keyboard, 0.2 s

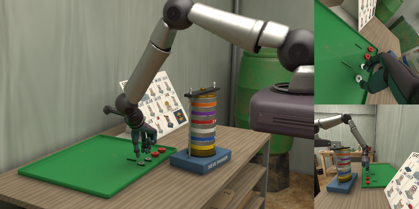R -58 492 1341, 0 100 0, 49 0 87, 31, tips 15 24 124, 24 70 125, 6 70 125, -10 40 66, -21 39 60. Base. Camera 551, 0 23 97, 100 0 0

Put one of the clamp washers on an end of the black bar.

> a1 f6 s1
